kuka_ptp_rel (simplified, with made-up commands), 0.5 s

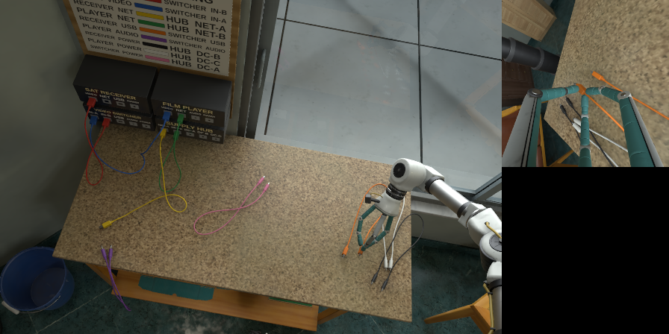R joints 78 19 -121 46 -45 89 -144, 488 -80 65, -62 23 -75, 71 -26 -66, 12, tips 0 -22 199, 8 3 199, -7 3 199. Torso joints 449. Base. Camera 45 369 1419, 45 -3 -89, 11 -99 8

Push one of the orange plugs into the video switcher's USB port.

PTP_REL {A1 7.60, A2 9.38, A3 0.95, A4 23.82, A5 1.52, A6 -9.24, A7 16.80}
GRIP(9.1)
